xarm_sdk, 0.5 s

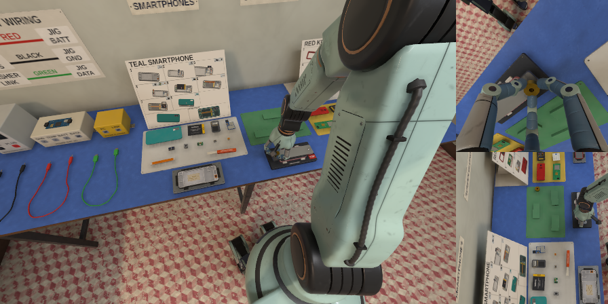R 311 -152 876, 0 0 -100, 100 8 0, 21, tips 0 -18 146, 16 9 147, -17 10 146. Camera 37 183 1490, 49 -21 -85, -39 -92 0
arm.set_servo_cartesian([310.8, -152.0, 876.3, 179.9, 0.3, 94.4])
arm.set_gripper_position(126)
arm.move_thumb(0.0, -18.3, 146.2)
arm.move_index(15.7, 8.9, 146.6)
arm.move_middle(-16.6, 9.9, 146.2)

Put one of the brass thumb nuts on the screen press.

arm.set_servo_cartesian([311.1, -153.0, 876.1, 179.9, -0.1, 26.6])
arm.set_gripper_position(38)
arm.move_thumb(0.0, -7.1, 141.1)
arm.move_index(1.2, 0.9, 138.6)
arm.move_middle(-3.5, 0.8, 139.1)
